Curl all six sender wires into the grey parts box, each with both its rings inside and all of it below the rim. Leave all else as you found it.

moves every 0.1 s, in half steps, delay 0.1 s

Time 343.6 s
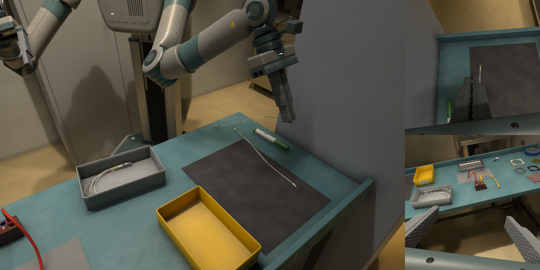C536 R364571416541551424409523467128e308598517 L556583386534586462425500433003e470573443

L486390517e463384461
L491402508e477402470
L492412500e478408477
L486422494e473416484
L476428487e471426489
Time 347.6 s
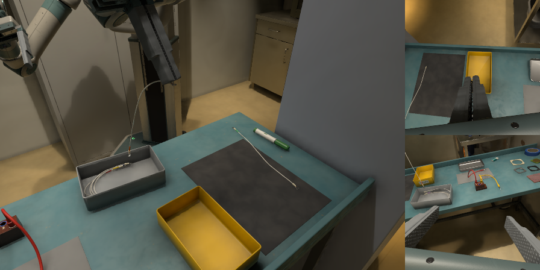C536 R364571416541551424409523467128e308598517 L488543347540585466435500424003e438528440

L517572520500498500500
L519592532500494500500
L519600548500488500500e478590526
L513598560500482500500e484600529
L499590559497476500500e489604532
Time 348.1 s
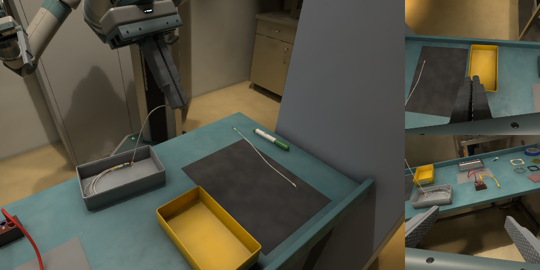C536 R364571416541551424409523467128e308598517 L491559353541585467437500422003e435540443

L483582552496470501500e497596531
L470572538494466503500e494570528
L461564526494466503500e498554521
L456558517493466504500e500542517
L456554515493468504500e498534516
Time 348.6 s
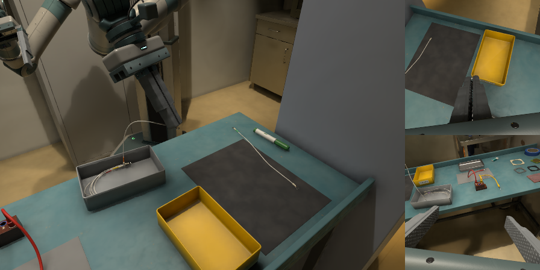C536 R364571416541551424409523467128e308598517 L486576361547584473456496410003e432558450

L457552513493468504500
L459550512491468503500
L463548513490468501500e495520513
L467548515490466501500e503524511
L473546518490466501500e507526510
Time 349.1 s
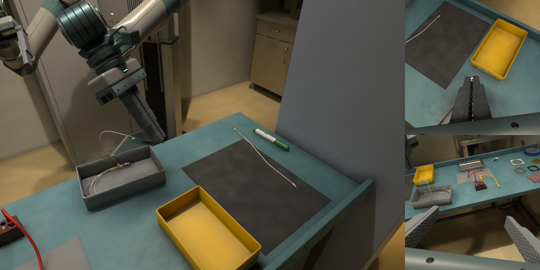C536 R364571416541551424409523467128e308598517 L477588364551584480481489402003e430565455

L477546522490464501500e510526507
L480544525489464500500e513528507
L481544524489462500500e513524507
L483546525487462501500
L484546524487462501500e507516504
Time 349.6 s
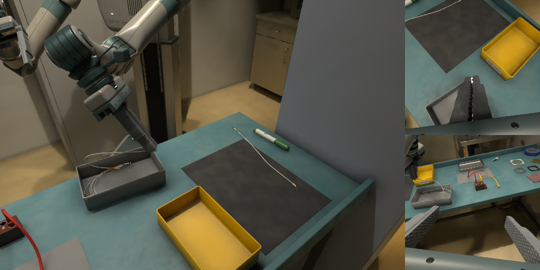C536 R364571416541551424409523467128e308598517 L472598368556582488507481402003e432571457

L484546524487464501500e513520505
L485548522489464500500e514516503
L488554520487466501500e508514503
L490562518487466501500
L495566515487470501500
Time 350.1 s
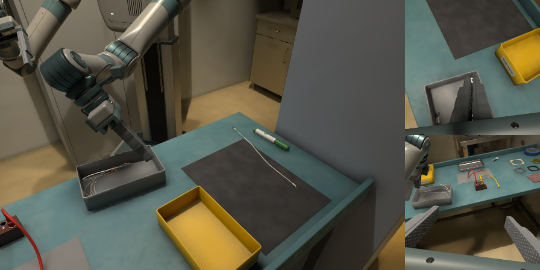C536 R364571416541551424409523467128e308598517 L468609373558581495532472410003e433575458

L500564511489472500500
L503552506490480501500
L503538503492486500500
L503520503496492501500
L503508503497496500515
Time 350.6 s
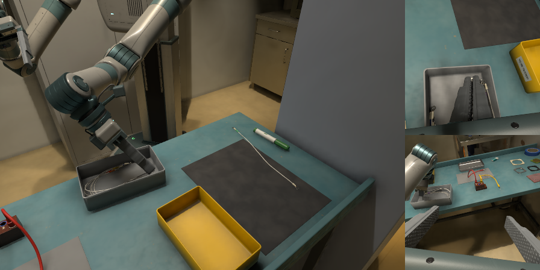C536 R364571416541551424409523467128e308598517 L468619374558581498545466417003e434577459

L503500503
L501498501500500500500
hold
hold
hold
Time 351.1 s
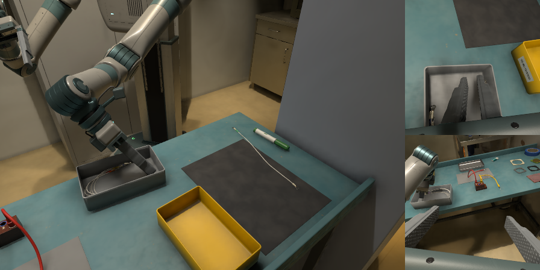C536 R364571416541551424409523467128e308598517 L468620374559581499545466418018e434577459

hold
hold
L506498503
hold
hold
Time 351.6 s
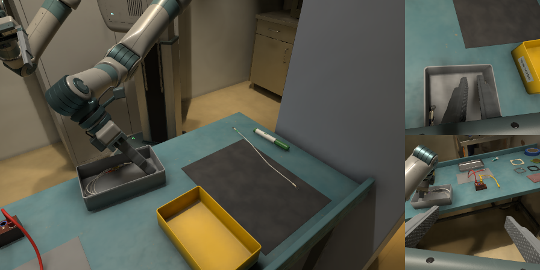C536 R364571416541551424409523467128e308598517 L468619374558581499545466418018e434577459

hold
hold
hold
hold
hold
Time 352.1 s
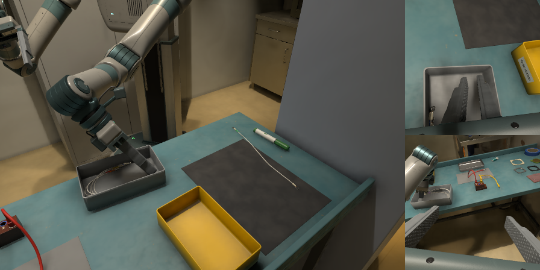C536 R364571416541551424409523467128e308598517 L468619374558581499545466418018e434577459

hold
hold
hold
hold
hold
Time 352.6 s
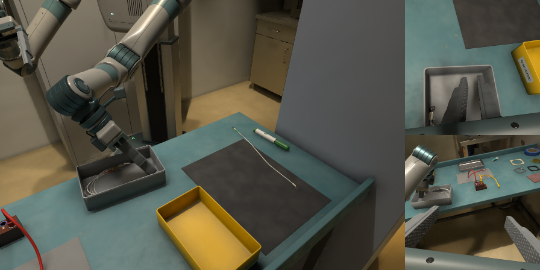C536 R364571416541551424409523467128e308598517 L468619374558581499545466418018e434577459

L499480501503500503500
L494458503507500504500
L487426504513502507500
L487406504517504509500
L504408504517510509500e509450466
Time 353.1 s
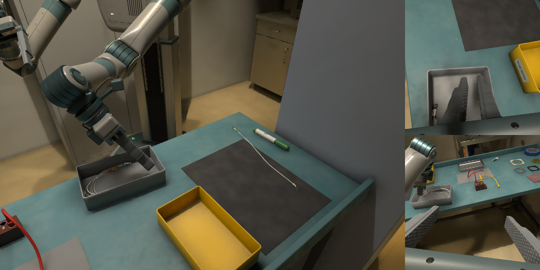C536 R364571416541551424409523467128e308598517 L467612374556583502546471416018e433573457

L525426503517516506503
L551458504514522503500
L566478500508528500500
L575492500506532500500
L576498499504534499500
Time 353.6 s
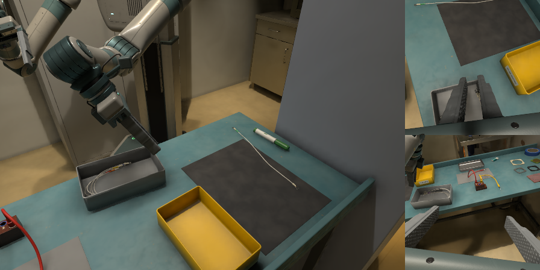C536 R364571416541551424409523467128e308598517 L476601374554584501532481407021e436571454

L579500499506534497500
L581500497504534496504e537542506
L581500497504534496500e541542505
L579500499506536497500
L582500499506536497500
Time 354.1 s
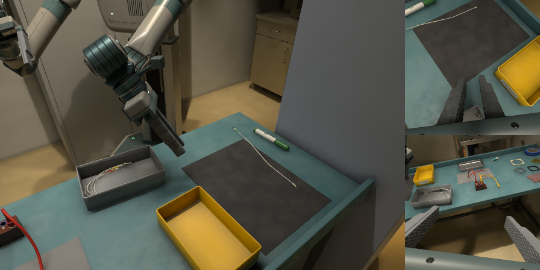C536 R364571416541551424409523467128e308598517 L492601373554583491507485401025e443580456

L582500499504538499503
L582500499504538499500
L581500497504540499500e552534502
L582500499506540497500
L582502499506540497503
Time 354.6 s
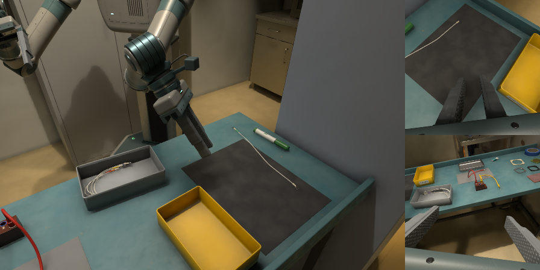C536 R364571416541551424409523467128e308598517 L508601373551584479479488403028e452587457

L584500497506540497500
L584500497506540497500
L585500499504542499500
L586500500504542499504e552510494
L589500500506542497500e545502490
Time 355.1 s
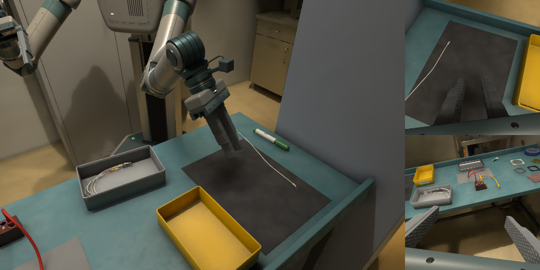C536 R364571416541551424409523467128e308598517 L524602372545584469454493412035e462591457

L589500500506542497500e537490484
L591500499506544497500e544486480
L591500499506544497503e543478475
L592500500506542497500e542472471
L589502500506540497500e537462467
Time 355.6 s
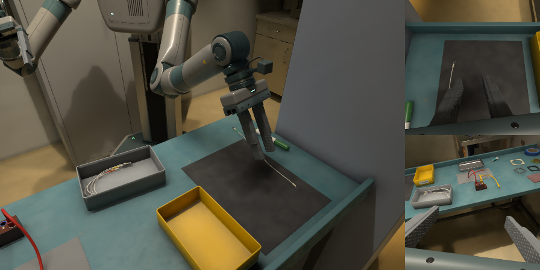C536 R364571416541551424409523467128e308598517 L543602371535585460428497430038e472590454

L586510500504538499500e537460467
L581520497504534499500e546468475
L569540494503526497500e544482485
L557558490501516499500e530488491
L537560489e516496496
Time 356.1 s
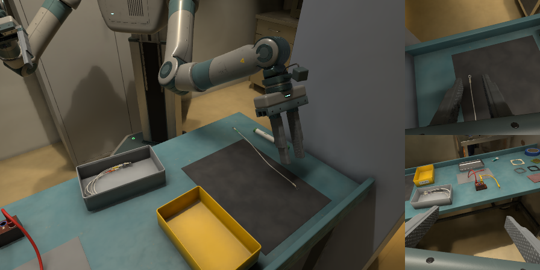C536 R364571416541551424409523467128e308598517 L561608370525586456413500451038e482583448

L521546491
L510526496
hold
hold
hold
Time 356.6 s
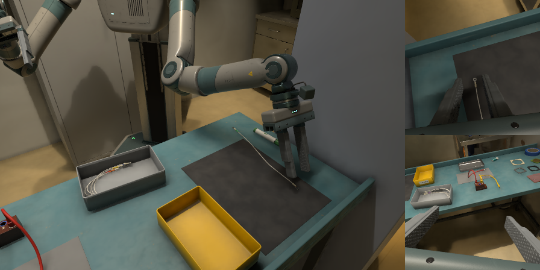C536 R364571416541551424409523467128e308598517 L564615369525586455412500452038e483583448

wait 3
L499496501500502500500
L497496503
hold
hold
L499498501
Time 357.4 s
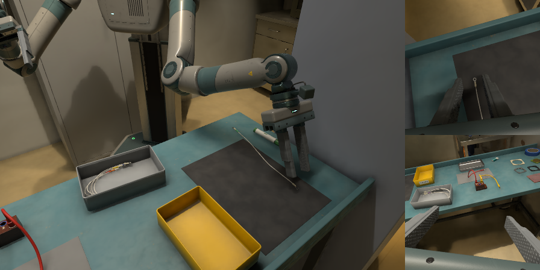C536 R364571416541551424409523467128e308598517 L564615369524586455412500452038e483583448

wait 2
L500508500500498500482
L500518497
L502536496
L502546493
L502544493
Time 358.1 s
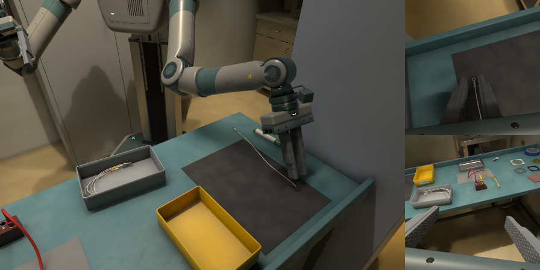C536 R364571416541551424409523467128e308598517 L564619368525586455412500452020e483584449

L502532496
L501516499
L500506500
hold
hold
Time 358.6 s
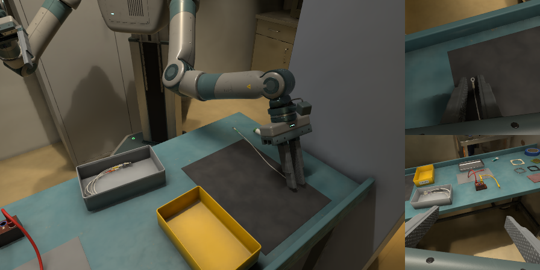C536 R364571416541551424409523467128e308598517 L564624367525586455413500452020e484586450

hold
L500504500500500500480
hold
hold
hold
hold
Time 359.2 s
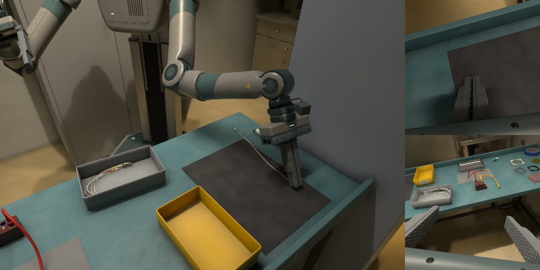C536 R364571416541551424409523467128e308598517 L564624367525586455413500451003e484586450

hold
L498482507
L494458514
L488418525
L481386535
L478368541
L476362542e471442467
